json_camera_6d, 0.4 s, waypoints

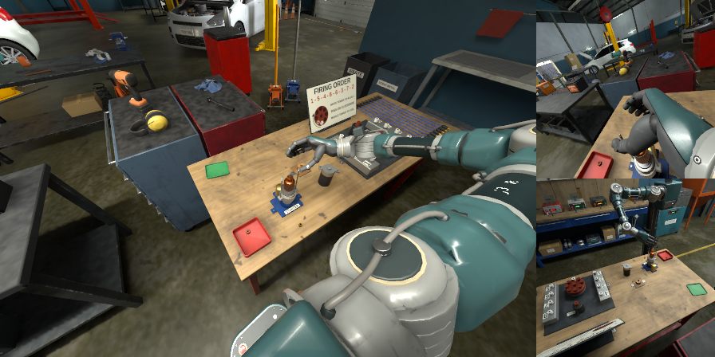R 94 -61 604, -77 63 15, -53 -74 41, 61, tips 15 9 124, 21 85 125, 4 84 126, -13 85 121, -28 87 109. Base. Head -38 50. Camera 1550, 0 -64 -77
{"arm": {"position": [0.094, -0.061, 0.604], "rotation": [-0.366, -0.239, -0.899, -0.529, -0.742, 0.413], "gripper": 0.061, "thumb": [0.015, 0.009, 0.124], "index": [0.021, 0.085, 0.125], "middle": [0.004, 0.084, 0.126], "ring": [-0.013, 0.085, 0.121], "little": [-0.028, 0.087, 0.109]}, "base": [0.000, 0.000, 0.000], "head": [-0.664, 0.874]}

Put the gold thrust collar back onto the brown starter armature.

{"arm": {"position": [0.132, -0.045, 0.596], "rotation": [-0.699, 0.110, -0.706, -0.542, -0.726, 0.423], "gripper": 0.061, "thumb": [0.015, 0.009, 0.124], "index": [0.021, 0.085, 0.125], "middle": [0.004, 0.085, 0.126], "ring": [-0.013, 0.085, 0.121], "little": [-0.028, 0.087, 0.109]}, "base": [0.000, 0.000, 0.000], "head": [-0.661, 0.873]}
